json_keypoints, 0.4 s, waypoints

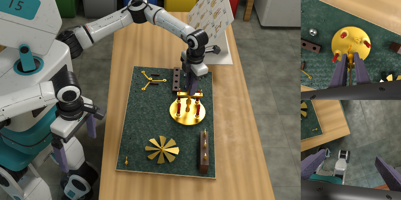R 398 -188 1197, 0 0 -100, 0 -100 0, 128. L 521 384 1007, 0 0 -100, 80 -60 0, 17. Base. Camera 888 -716 2137, -31 62 -72, 88 47 2
{"right": {"points": [397.5, -187.9, 1317.1, 397.8, -113.7, 1197.2, 397.6, -261.7, 1196.9]}, "left": {"points": [521.6, 384.1, 1126.5, 535.6, 373.2, 1006.5, 506.3, 395.3, 1006.6]}, "base": [0.0, 0.0, 0.000]}

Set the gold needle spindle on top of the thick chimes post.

{"right": {"points": [397.9, -187.7, 1317.1, 398.2, -113.5, 1197.2, 398.0, -261.5, 1196.9]}, "left": {"points": [522.1, 384.7, 1125.5, 521.8, 374.9, 1005.5, 521.7, 394.9, 1005.5]}}
